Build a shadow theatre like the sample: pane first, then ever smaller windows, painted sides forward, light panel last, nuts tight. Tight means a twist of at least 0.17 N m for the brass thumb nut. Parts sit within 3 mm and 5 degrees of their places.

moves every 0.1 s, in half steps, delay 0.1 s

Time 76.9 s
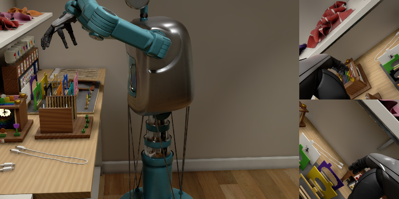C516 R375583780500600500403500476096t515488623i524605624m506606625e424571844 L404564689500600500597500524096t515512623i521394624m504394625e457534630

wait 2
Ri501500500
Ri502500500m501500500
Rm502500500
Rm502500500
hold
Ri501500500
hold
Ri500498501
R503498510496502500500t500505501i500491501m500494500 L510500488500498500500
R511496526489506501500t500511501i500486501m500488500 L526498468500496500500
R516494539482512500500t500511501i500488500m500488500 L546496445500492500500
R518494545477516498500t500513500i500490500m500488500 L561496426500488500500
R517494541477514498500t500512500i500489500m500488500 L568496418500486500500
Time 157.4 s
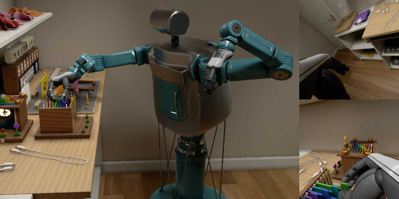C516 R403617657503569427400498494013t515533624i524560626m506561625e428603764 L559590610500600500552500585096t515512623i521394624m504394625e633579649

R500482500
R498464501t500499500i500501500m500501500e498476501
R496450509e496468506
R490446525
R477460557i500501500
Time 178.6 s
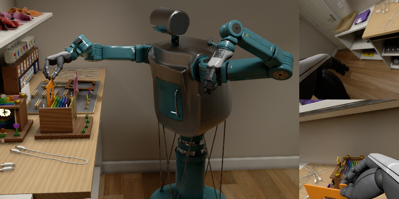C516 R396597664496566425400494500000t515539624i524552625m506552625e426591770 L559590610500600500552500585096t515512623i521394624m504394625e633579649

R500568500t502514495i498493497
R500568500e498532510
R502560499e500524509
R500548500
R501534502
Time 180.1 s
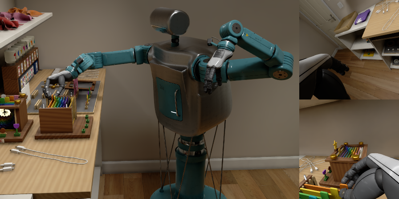C516 R396617664496566425400494500014t515531624i524560625m507561626e426600773 L559590610500600500552500585096t515512623i521394624m504394625e633579649

Rt499497501
Rt500502500m500500499
Rt500504500
hold
hold
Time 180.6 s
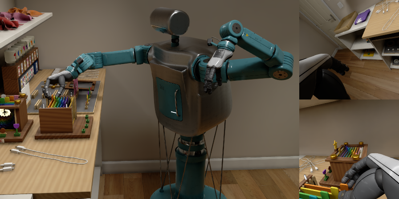C516 R396617664496566425400494500013t515532624i524560625m507561625e426600773 L559590610500600500552500585096t515512623i521394624m504394625e633579649

hold
hold
hold
hold
R500482500
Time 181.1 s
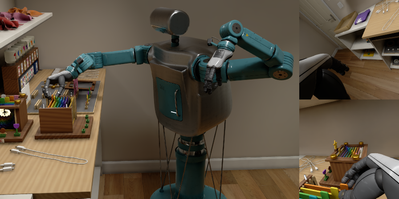C516 R396617664496566425400494500013t515533624i524560625m507561625e426600773 L559590610500600500552500585096t515512623i521394624m504394625e633579649

R500464500t500499500i500502500m500501500
R499450507
R499448521
R495458556e491476552
R495474590502498499500
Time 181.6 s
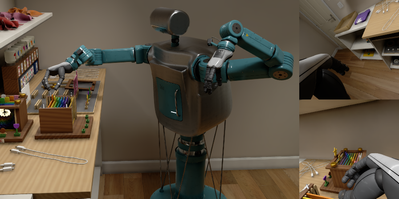C516 R396605670496566425400494500015t515532624i524562625m507562625e425595777 L560590610500600500552500585096t515512623i521394624m504394625e633579649

R493486609
R494494611502498499500
R494502611504498498500
R494504611503498496500e523494610
R492504612503498496500
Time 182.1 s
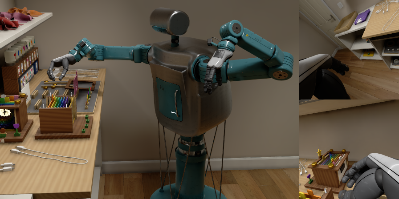C516 R395604703498567426400495498015t515532624i524562625m507562625e428595806 L559590610500600500552500585096t515512623i521394624m504394625e633579649

R494502611
R493504609503498496500
R493504609503496496500
R494504611504498498500
R497504612504498498500
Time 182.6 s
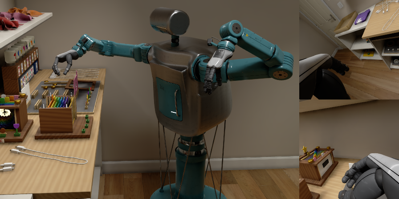C516 R394605730501569427400497497015t515532624i524562625m507562625e442593832 L559590610500600500552500585096t515512623i521394624m504394625e633579649

R499504611
R500506610503498496500
R503506611
R506506612e585490555
R509508610502498499500e582498546
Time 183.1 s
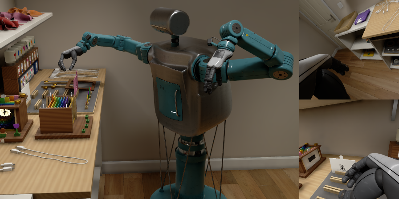C516 R396607763503570428400499495015t515532624i524562625m507562625e465589851 L560590610500600500552500585096t515512623i521394624m504394625e633579649

R510510607e580498538
R513510604504498498500
R514510594
R511508569
R507506544
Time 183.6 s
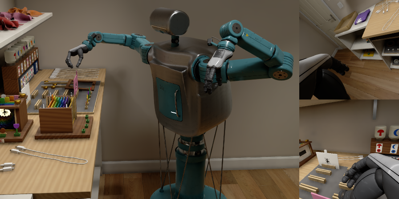C516 R400609786504571429400500494015t515532624i524562625m507562625e483589858 L560590610500600500552500585096t515512623i521394624m504394625e632579649

R504502521
R501500506
hold
hold
hold
R500520500
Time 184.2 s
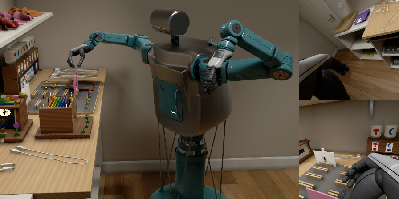C516 R400609787504571430400500494015t515532624i524562625m507562625e485589858 L559590610500600500552500585096t515512623i521394624m504394625e632579649

R500540500
R500546500
R500540500
R500524500
hold
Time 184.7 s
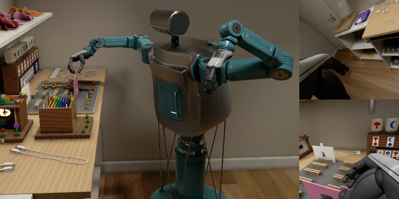C516 R400619787504571430400500494015t515532624i524562625m507562625e486590858 L559590610500600500552500585096t515512623i521394624m504394625e632579649

hold
Rt500503500i500497500m500498500
R500500500t500505500i500495500m500496500
Rt500505500i500495500m500496500
Rt500505500i500495500m500496500
Rt500505500i500495500m500495500
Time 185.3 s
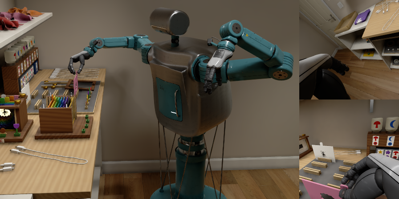C516 R400619787504571430400500494007t515536624i524557625m507558625e486590858 L559590610500600500552500585096t515512623i521394624m504394625e632579649

Rt500505500i500495500
R500498500t500505500i500495500m500495500
R500484500t500504499i499498499m500499500
R500468500t501510496i498495498m499497498
R500464500t502517493i498493496m499494496
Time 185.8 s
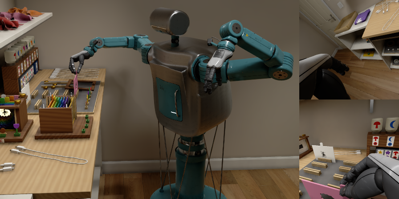C516 R400616787504571430400500494000t515539625i524554626m507554626e486589858 L559590610500600500552500585096t515512623i521394624m504394625e632579649

R500468500t502518492i498491496m499493496
R500480500t502517493e498506501
hold
hold
hold
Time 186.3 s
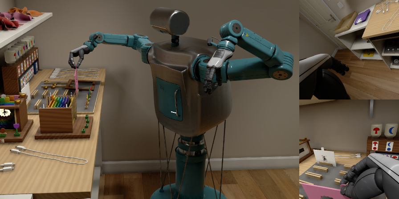C516 R400611788504571430400500494000t515541624i524553625m506554625e485590858 L559590610500600500552500585096t515512623i521394624m504394625e633579649

R499500498
hold
R498494487
R495484464
R492474437
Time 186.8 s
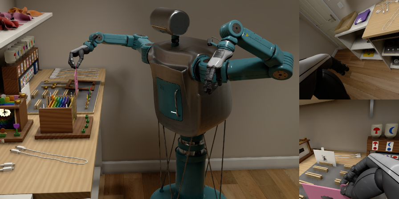C516 R400610785504571430400500494000t515541624i524553625m506554625e483589858 L559590610500600500552500585096t515512623i521394624m504394625e633579649

R488468412
R488464398497502499500
R491462395
R494462393
R497462394496500502500
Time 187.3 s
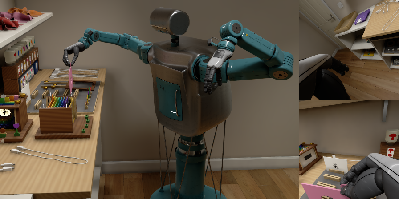C516 R396600758504570429400501495000t515541624i524553625m506554625e462589849 L559590610500600500552500585096t515512623i521394624m504394625e633579649

R497462394496502502500
R499464393496502502500
R499464393
R501464392496502502500e428496409
R501466392e438488406
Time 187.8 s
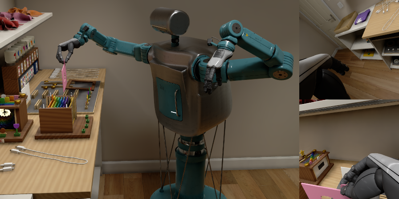C516 R395590729503569427400499496000t515541624i524553625m506554625e439591828 L559590610500600500552500585096t515512623i521394624m504394625e633579649

R502466394498502501500
R501466392498502501500
R501468392
R501472392496500502500
R500476390496502502500e485476396
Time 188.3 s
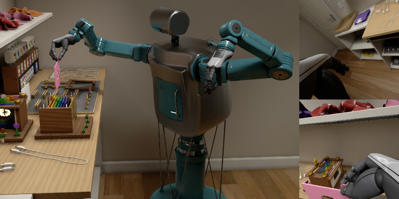C516 R394582703501568427400499497000t515541624i524553625m506554625e427586799 L559590610500600500552500585096t515512623i521394624m504394625e633579649

R497478389e493474395
R497482389e502476398
R498498395496500502500
R496516410
R497530437
